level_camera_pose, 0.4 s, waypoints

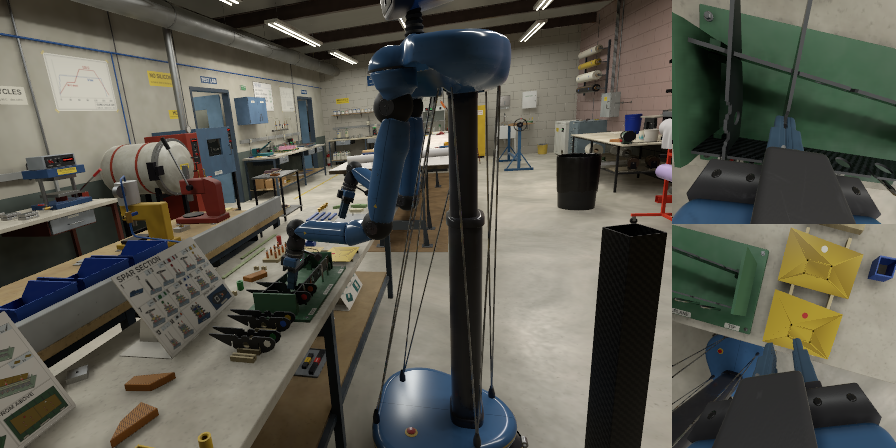R -10 431 1832, -33 94 -6, -17 0 99, 26. L -219 583 1397, -20 98 5, 27 0 96, 4. Base. Camera 1434, -2 25 97, 100 9 0
R498608708467594494483500599026 L445646599480598505527500596004 B500500500

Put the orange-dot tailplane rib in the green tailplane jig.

R497608708 L445646599480598505527500596026
